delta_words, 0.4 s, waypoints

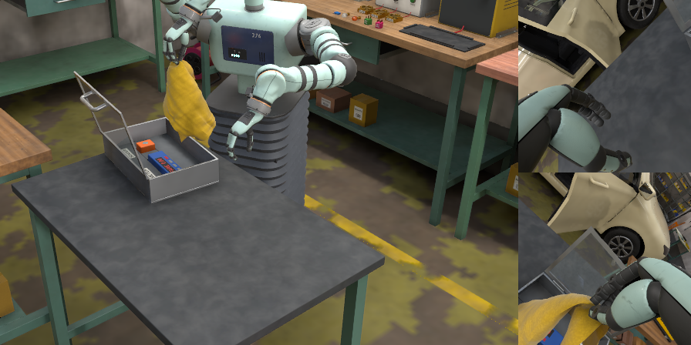R -224 668 1792, 0 100 1, -82 0 -57, 0, tips 13 33 104, 19 44 105, 3 44 104. L -40 843 1571, 0 100 0, 70 0 72, 46, tips 13 -10 105, 18 -69 105, 3 -69 106. Base. Camera 1865, 0 50 87, 100 -1 0

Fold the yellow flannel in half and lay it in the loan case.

R right 36 down 4 near 61 tipnear 1 ccw 2t501509497i499493497m500498499 L right 0 tipaway 0 open 1t500500500i500499500m500500500 B500500500
